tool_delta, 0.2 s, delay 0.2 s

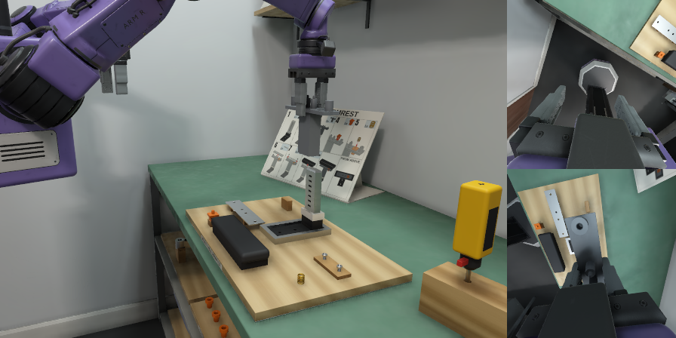R 131 82 876, 0 100 1, 92 0 39, 39. L -374 41 1037, 0 100 0, 64 0 -77, 94. Base. Camera 380, 0 24 97, 100 0 0

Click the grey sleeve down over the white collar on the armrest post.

R466498521500500500491 L500501500500500500500 B500500500
